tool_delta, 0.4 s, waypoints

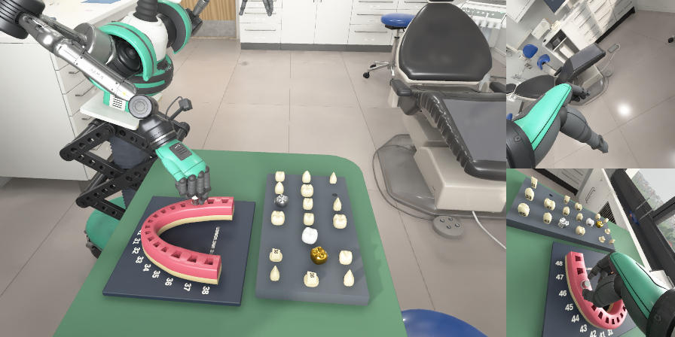R -133 510 665, 0 100 0, 82 0 -57, 12, tips 13 28 124, 15 65 125, 7 44 67, -10 40 60, -22 40 54. L 8 306 1630, 0 100 0, -99 0 11, 96, tips 15 12 123, 21 -106 124, 4 -106 125, -13 -107 122, -28 -104 102. Base. Camera 584, 0 55 84, 100 1 0

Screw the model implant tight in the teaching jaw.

R500499501500500475499t501499500i500500500m500499506r500499505l501499504 L500500500
